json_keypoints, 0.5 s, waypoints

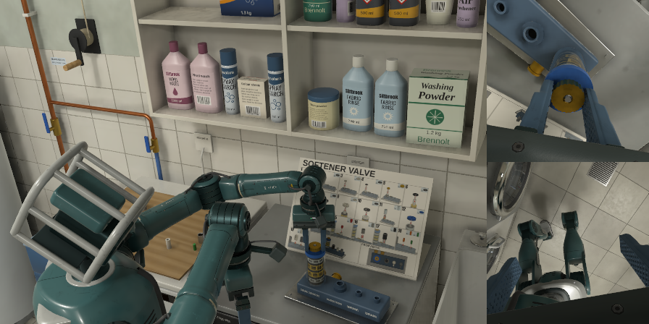R 311 -165 345, 0 0 -100, 0 -100 0, 110. L 585 225 169, 0 0 -100, -95 31 0, 33. Base. Camera 212 -1007 1092, 14 88 -45, 98 -20 -9
{"right": {"points": [311.3, -165.1, 465.3, 311.3, -100.0, 345.4, 311.4, -230.0, 345.2]}, "left": {"points": [584.6, 225.2, 289.3, 559.6, 233.6, 169.3, 610.1, 217.0, 169.4]}, "base": [0.0, 0.0, 0.000]}

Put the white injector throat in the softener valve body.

{"left": {"points": [584.8, 241.2, 294.3, 555.0, 250.9, 174.3, 615.2, 231.9, 174.4]}, "base": [-0.1, 0.1, 0.000]}
